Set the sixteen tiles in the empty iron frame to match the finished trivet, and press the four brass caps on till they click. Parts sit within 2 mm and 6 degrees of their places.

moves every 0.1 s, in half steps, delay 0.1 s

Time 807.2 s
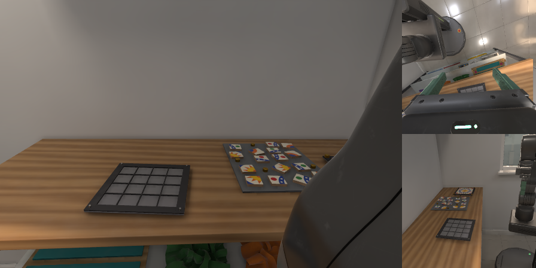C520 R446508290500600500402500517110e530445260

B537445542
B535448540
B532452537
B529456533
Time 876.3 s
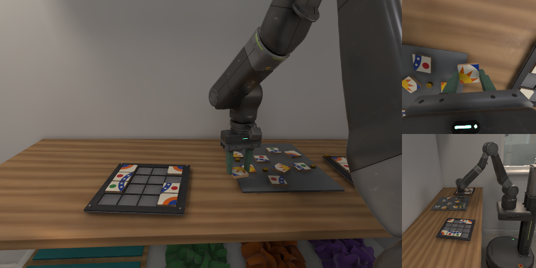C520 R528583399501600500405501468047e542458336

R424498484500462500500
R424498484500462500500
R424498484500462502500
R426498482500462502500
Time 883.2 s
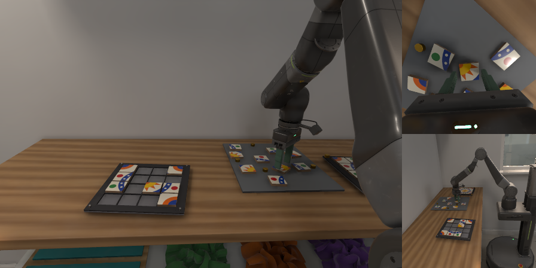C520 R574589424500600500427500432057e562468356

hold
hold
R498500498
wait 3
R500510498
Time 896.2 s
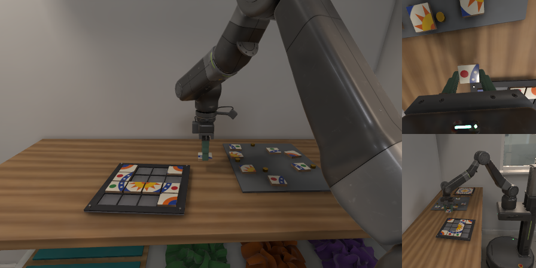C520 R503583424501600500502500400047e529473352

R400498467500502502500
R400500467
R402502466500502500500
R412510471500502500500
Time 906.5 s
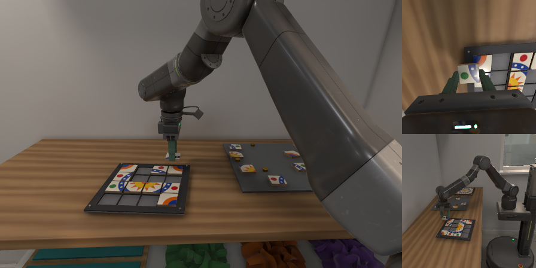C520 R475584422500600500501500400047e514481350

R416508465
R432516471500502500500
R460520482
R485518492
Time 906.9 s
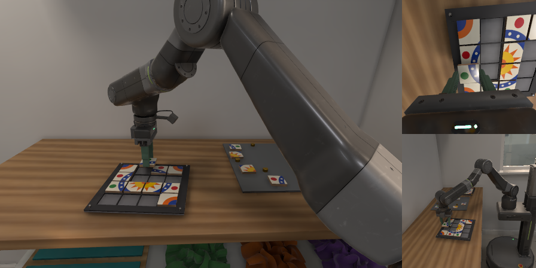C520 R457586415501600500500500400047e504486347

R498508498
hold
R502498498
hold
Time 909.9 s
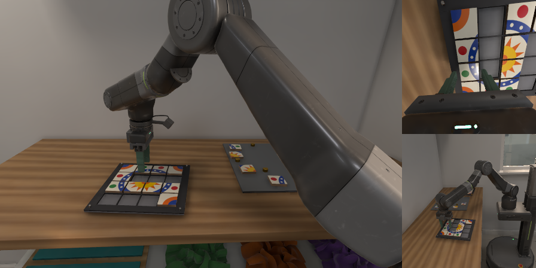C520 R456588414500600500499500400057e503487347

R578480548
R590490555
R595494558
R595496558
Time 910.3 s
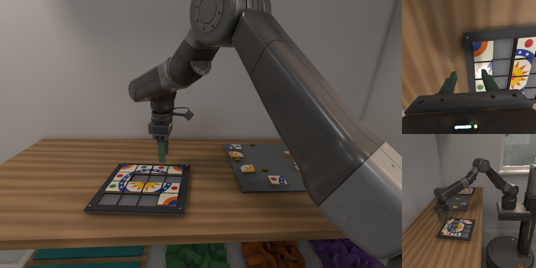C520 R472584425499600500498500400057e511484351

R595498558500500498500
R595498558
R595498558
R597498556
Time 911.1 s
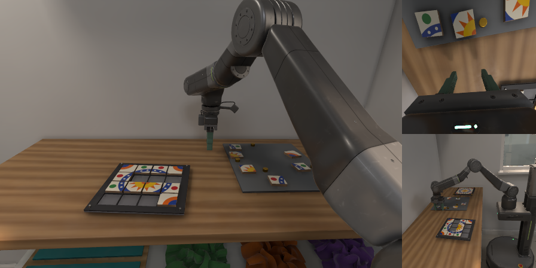C520 R513584451500600499499499400057e530488367

R595500558
R593502556
R582512549
R567520539
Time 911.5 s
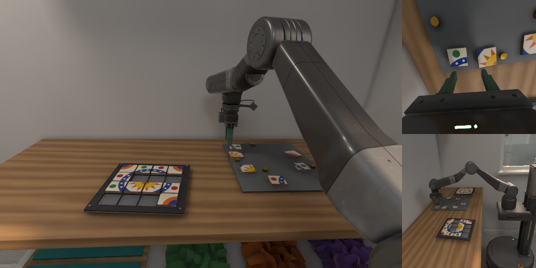C520 R533585463500600499498499400057e540494375

R539522522
R517518508
hold
R502502498
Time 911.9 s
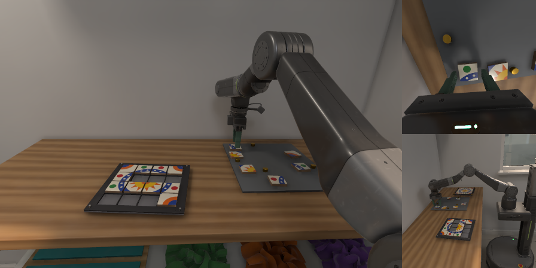C520 R540589468500600500499500400057e544500380

hold
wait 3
R500500498
R498500498
hold
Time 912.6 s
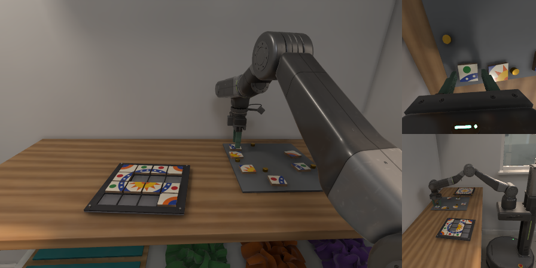C520 R540590467500600500498500400057e544500380

hold
hold
R498506500
R496514500500498500500
R498512500
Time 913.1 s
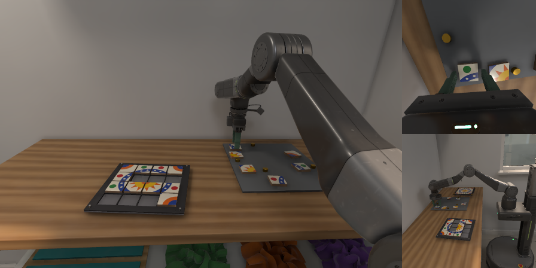C520 R539591468500600500499500400057e544500380

R500504500
hold
R500498498500500500481
R502498498
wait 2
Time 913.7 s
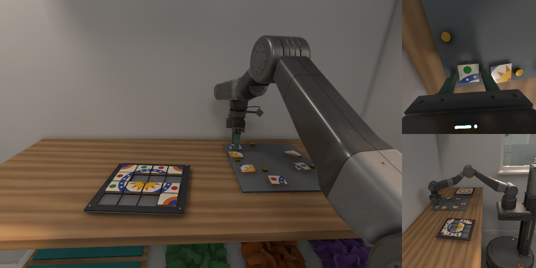C520 R539592468500600499499499400057e543502381

R500498498
hold
hold
hold
R500482498
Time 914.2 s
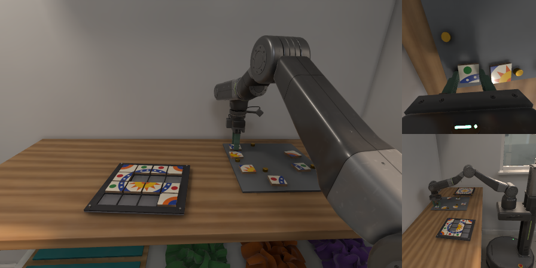C520 R539592468500600499499499400047e543502381

R497466494502504500500
R485456475502516500500
R469458453500528500500
R450470433500534500500
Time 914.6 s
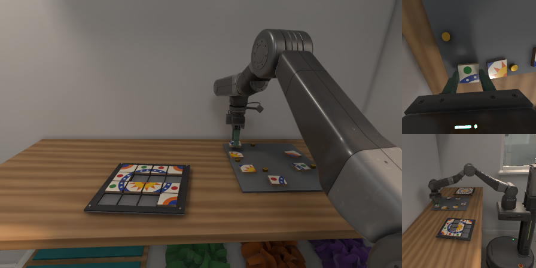C520 R538587466500600500494500400047e543497378

R441484420500536500500
R436494414500536500500
R436496414498536500500
R438498414498536500500
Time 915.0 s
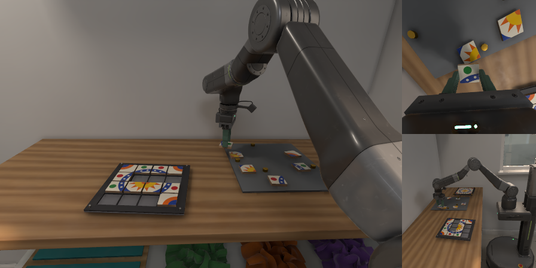C520 R525583450501600501469501405047e538484367

R438498414500536500500
R438498414500536500500
R436498414500534502500
R436498414500534502500
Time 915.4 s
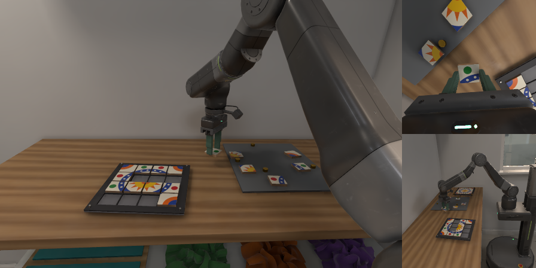C520 R512583432501600500444501417047e532476356

R438498414498536500500
R438498414498536500500
R436498414500536500500
R436498414500536500500
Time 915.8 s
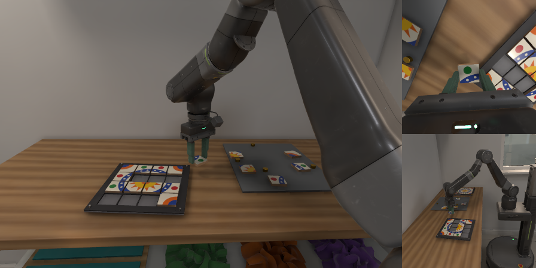C520 R498583415501600500425500434047e526470345

R438498414500534502500
R438498414500534502500
R438496414500536500500
R438498414498536500500
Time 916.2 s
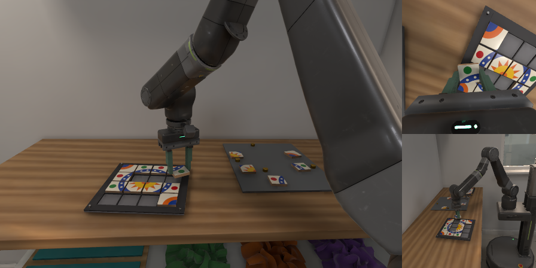C520 R484583396500600500410501456047e521466335

R441502416498536502500
R448510425500536502500
R457518440500534500500
R474520465500532500500
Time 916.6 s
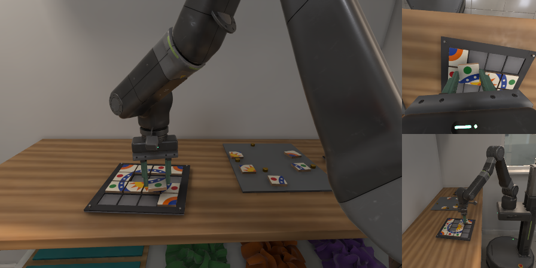C520 R471584379500600500402500482047e515465326

R490516485500528500500
R500508496500518502500
hold
hold
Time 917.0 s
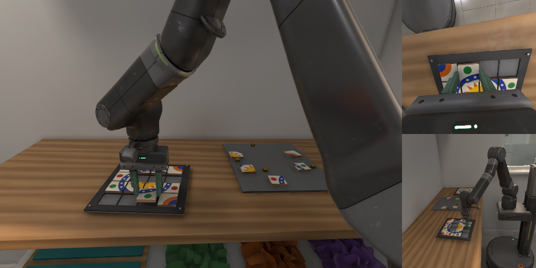C520 R467588374500600500400500501047e512466324

hold
hold
hold
R504500500
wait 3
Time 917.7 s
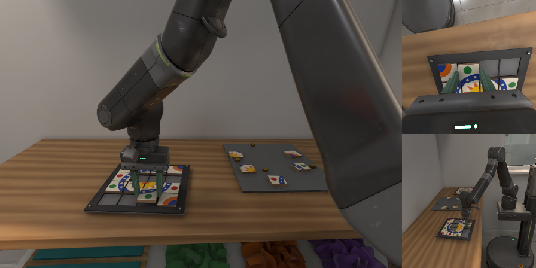C520 R467588375500600500400500501047e512466324

R502504498
R502512498
R500512498
R500506498
R502502498
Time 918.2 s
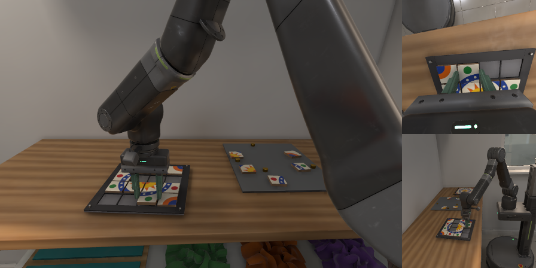C520 R467590375500600500400500501047e511467325

hold
hold
R502498500500500500510
hold
hold
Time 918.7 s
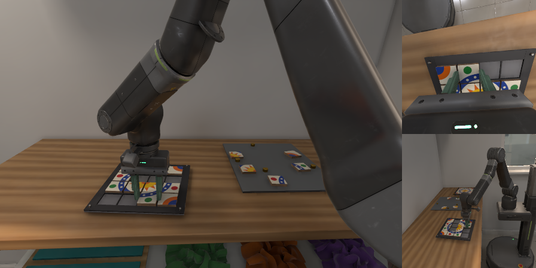C520 R467591374500600500400500501047e511467325

hold
hold
hold
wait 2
R502484498
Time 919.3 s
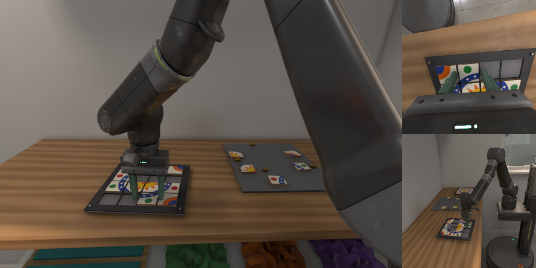C520 R467591375500600500400500501057e511467325

R508468501
R531464511
R561470524500498500500
R584480535500496500500
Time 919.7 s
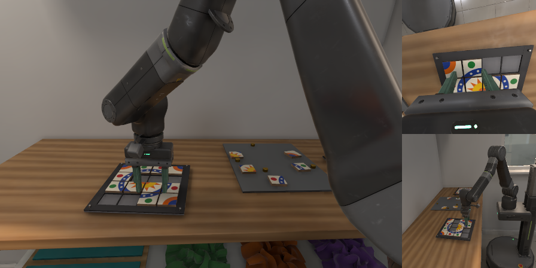C520 R471585376500600500400500501057e515464324

R597488540500496500500
R603496541
R605498543500498500500
R605500543500496498500
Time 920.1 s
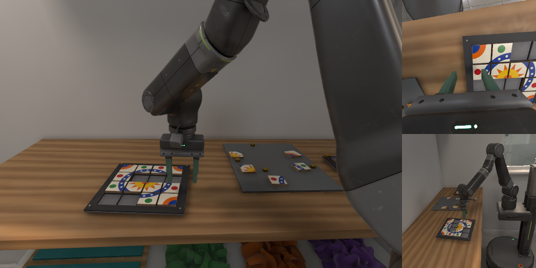C520 R492583385500600500400500499057e525460327

R603498543500496498500
R603498541500496500500
R603498541
R605498541502498498500
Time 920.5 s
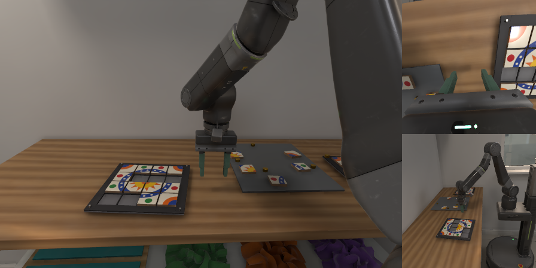C520 R514583394499600499400499496057e535459332

R605500543502496498500
R603500541
R603498541500496500500
R603498541
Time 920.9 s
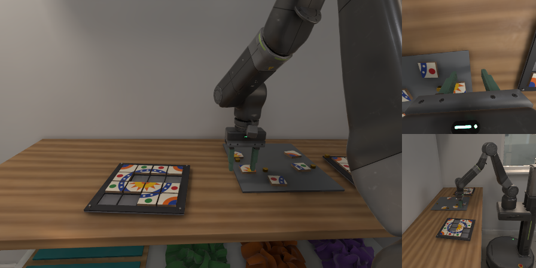C520 R536583403500600500400500494057e544459338

R603498543500498498500
R603500543502498498500
R603498541502496498500
R603498541500496500500
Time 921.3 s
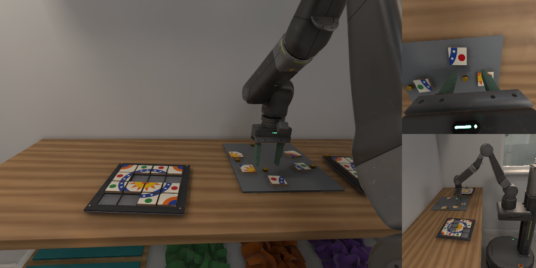C520 R558583413500600500400500492057e554461344

R601498541500496500500
R601502541
R599506542502498498500
R586516535500496498500
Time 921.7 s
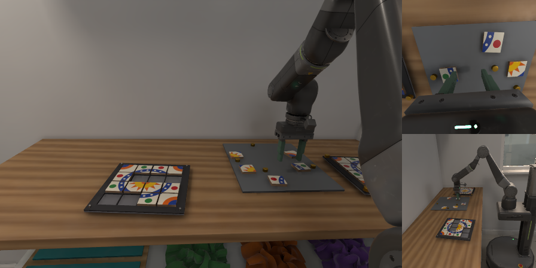C520 R580583422500600500401500489057e564465351

R567526527
R540528516502498500500
R515522504502498500500
hold
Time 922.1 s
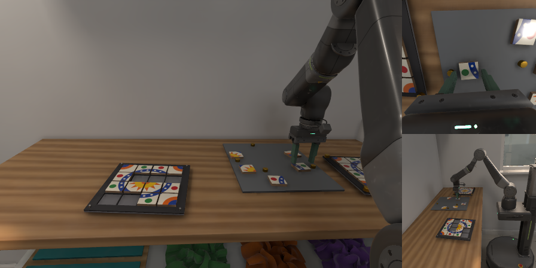C520 R593589427500600500401500487057e571471359

R498502498
hold
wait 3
R498498496
hold
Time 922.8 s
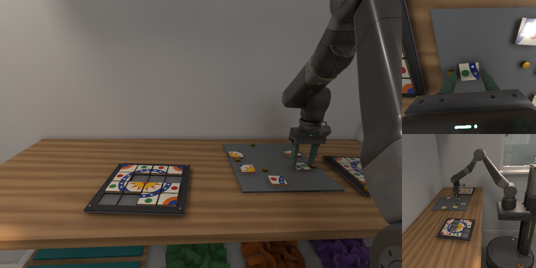C520 R592590427500600500401500486057e571471359

R498498498
hold
hold
R500510498500498500500
R500520498500498500481
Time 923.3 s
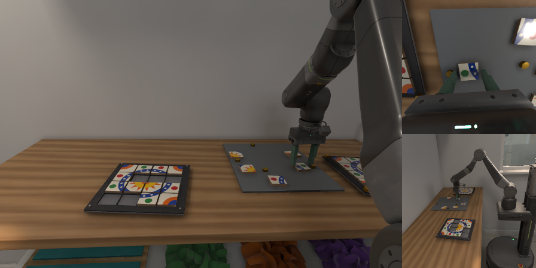C520 R592590427500600500401500486057e571471359

R498516498
R498504498
hold
R500500498
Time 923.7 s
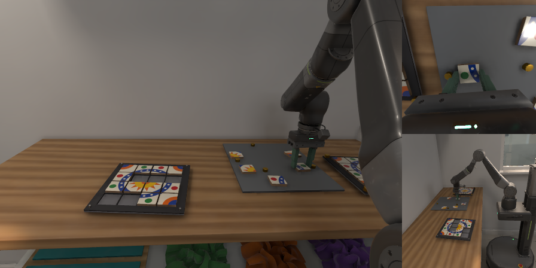C520 R592593427500600500401500486047e571472361

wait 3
R500482498
R496466496
R471456491500502500500
R442460484500504500500
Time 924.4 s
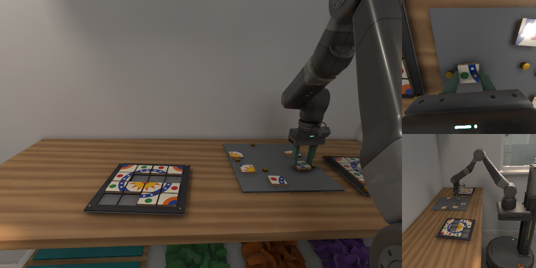C520 R592589427500600500401500486047e571471359

R413472477
R396484473500504500500
R388494472500504500500
R388498472500504500500
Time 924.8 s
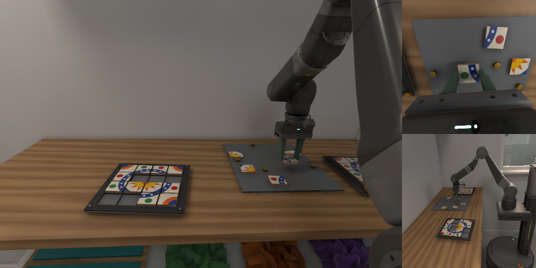C520 R575583423500600500401500488047e562466353

R390498472500504500500
R390498472500504502500
R390498472500504502500
R390498470
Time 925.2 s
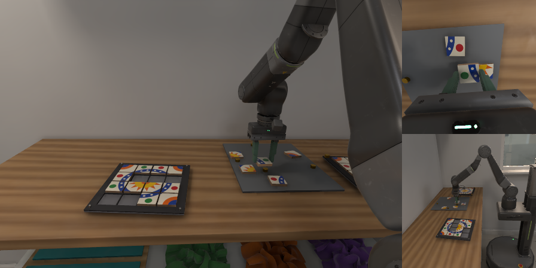C520 R551583417501600500400501491047e551463348

R390498470500504500500
R390498472
R391498474500504502500
R390498472500504502500
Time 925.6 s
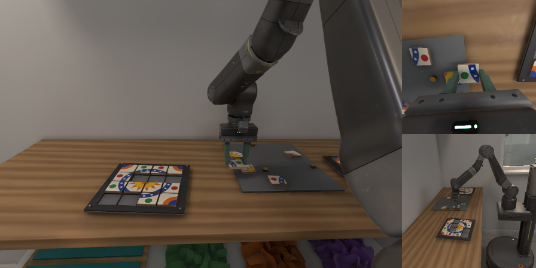C520 R527583411501600500400501494047e540463343

R392498471500504502500
R392500471500504502500
R390500472
R392502471500504500500
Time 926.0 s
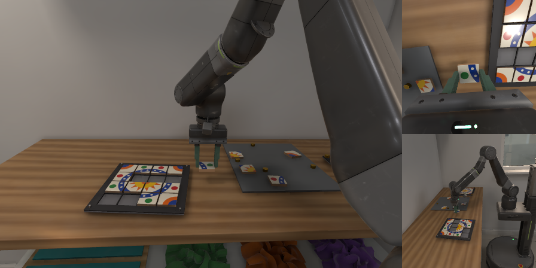C520 R503583406501600500400501497047e529465340

R407508474500504500500
R425518480500504502500
R455520489
R483518494500502502500
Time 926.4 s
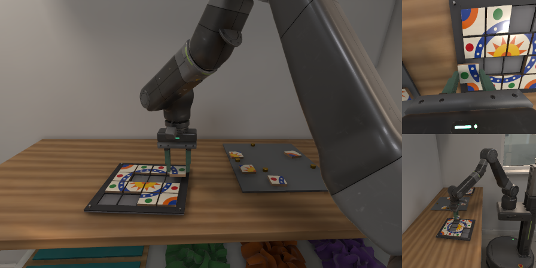C520 R483586401501600500400501500047e519469338

R498508498
R502502498500502500500
hold
hold
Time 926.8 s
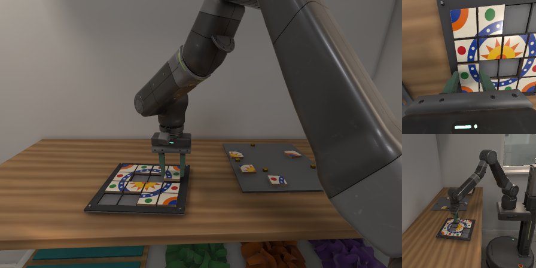C520 R480588400500600500400500501047e517471339

hold
hold
R504498500
R506498499
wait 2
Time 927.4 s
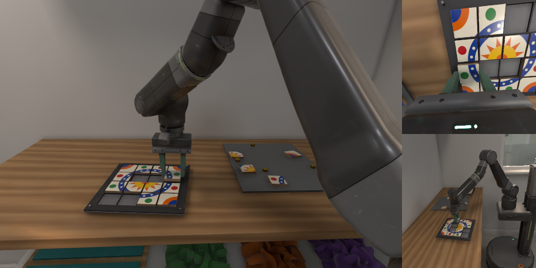C520 R481588400500600500400500501047e517471339

hold
R502504498
R502510498
R502514498
R502512500
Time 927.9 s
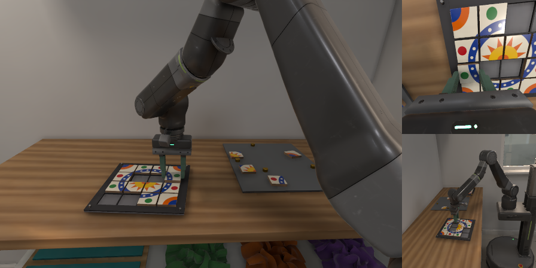C520 R481590400501600500400501502047e517471339

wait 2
R502498498
hold
R502498498500500500510
hold
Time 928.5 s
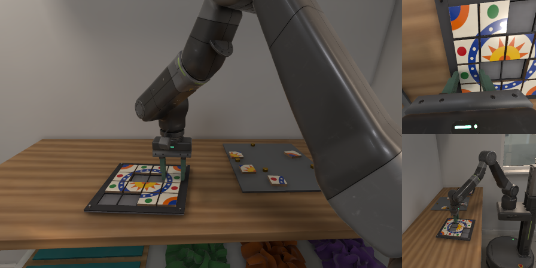C520 R481592401500600500400500502047e516472340

hold
hold
hold
hold
R502482500
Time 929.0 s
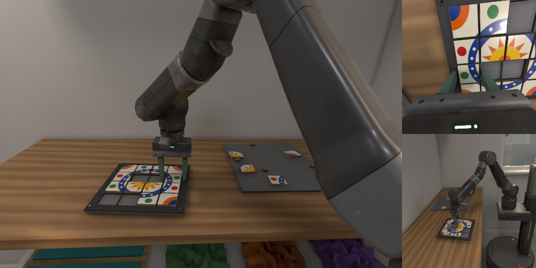C520 R481592400501600500400501502057e516472340

R508468501
R533464508500498502500
R564470517
R589478527500496500500
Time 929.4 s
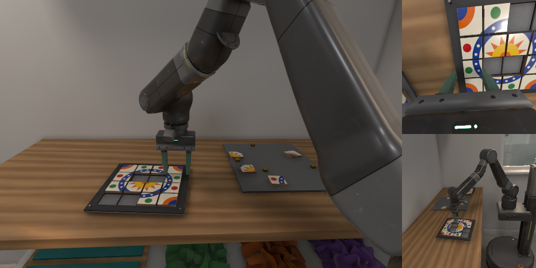C520 R485586402500600500400500501057e519469339

R602490531
R608496535500496500500
R610498532500496500500
R610498532500496500500
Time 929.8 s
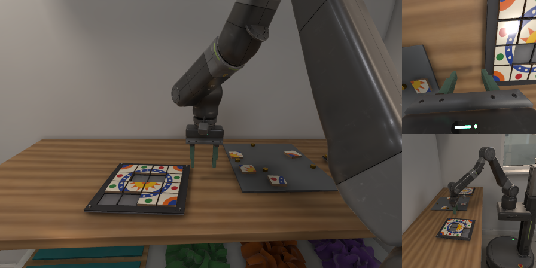C520 R507584409500600500400500498057e529466342

R608498533500496498500
R608500535500496498500
R606504533502496500500
R594512528502496500500
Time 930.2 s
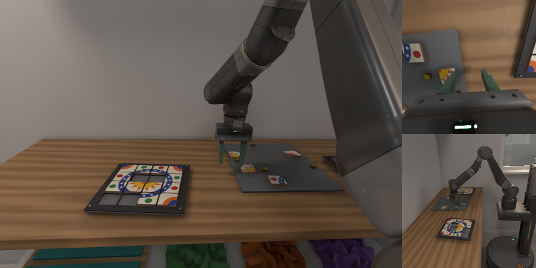C520 R530584416500600499400500495057e540465347

R575520522
R546522513500498498500
R519520504500496498500
R504510500
